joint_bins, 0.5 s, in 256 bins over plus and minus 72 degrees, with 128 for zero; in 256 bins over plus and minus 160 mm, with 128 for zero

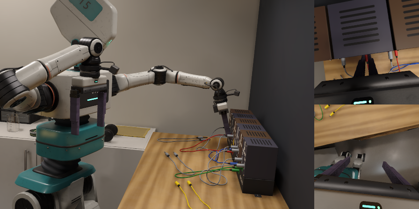R joints 113 57 -71 129 -54 110 -100, 277 -222 245, 0 0 -100, 0 -100 0, 128. L joints 114 70 -121 63 -83 69 -169, 526 619 88, 28 10 -95, 34 -94 0, 11. Torso joints 386. Base. Camera 990 -1218 552, -42 89 -18, 90 44 6

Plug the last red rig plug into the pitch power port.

128 129 129 129 129 128 128 255 133 135 128 140 122 130 134 1 128 128 128 128
